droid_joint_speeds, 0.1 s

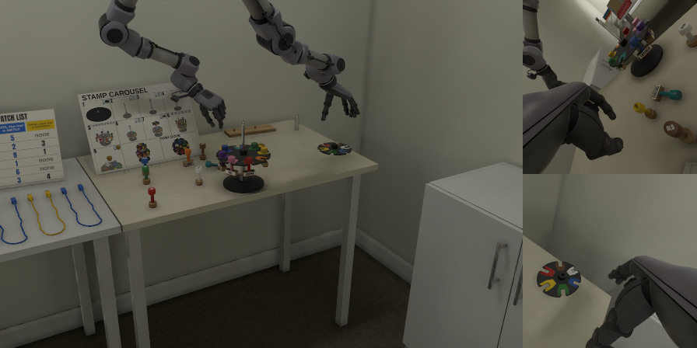R joints 33 -16 36 152 35 -158, 604 17 991, 0 0 -100, 100 0 0, 96, tips 15 -12 123, 26 105 124, 5 106 125, -16 106 122, -40 102 103. L joints -31 23 97 75 -41 -104, 244 289 932, 34 -1 -94, -38 92 -14, 18, tips 15 -23 125, 22 -69 126, 5 -44 74, -11 -40 66, -27 -37 59. Torso joints 769. Base. Camera -595 -1518 1608, 45 79 -41, 87 -49 1

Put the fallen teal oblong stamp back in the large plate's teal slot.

[-0.01, 0.00, 0.01, 0.01, 0.00, -0.01, 0.00, 0.000, 0.000, 0.000, 0.000, 0.000, 0.000, 0.000, 0.000, 0.000, 0.000, 0.000, 0.000, 0.000, 0.000, 0.000, -0.04, -0.10, -0.11, 0.06, -0.32, -0.86, 0.81, 0.000, 0.000, 0.000, 0.000, 0.000, 0.000, 0.000, 0.000, 0.000, 0.000, 0.000, 0.000, 0.000, 0.000, 0.000, 0.000, 0.000, 0.000, 0.00]
